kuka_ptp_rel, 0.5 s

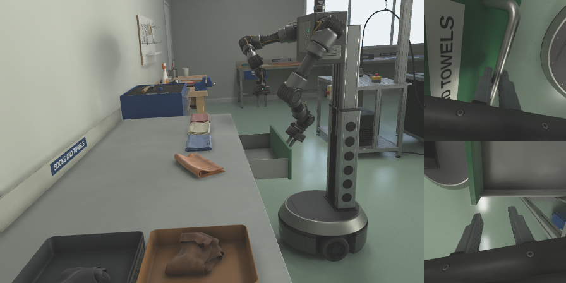R joints 81 28 -120 123 -60 -24 78, 354 -187 903, -2 7 -100, 98 21 0, 40. L joints 37 3 -139 87 -3 -83 51, 248 60 680, 56 0 -83, -83 0 -56, 12. Torso joints 868. Base. Camera 736 2097 1321, -2 -96 -27, -100 3 -5

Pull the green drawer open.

R: PTP_REL {A1 0.00, A2 -0.03, A3 0.01, A4 -0.07, A5 0.00, A6 0.06, A7 -0.02}
L: PTP_REL {A1 0.11, A2 0.20, A3 0.07, A4 0.23, A5 0.02, A6 0.37, A7 -0.01}
L: GRIP(27.8)
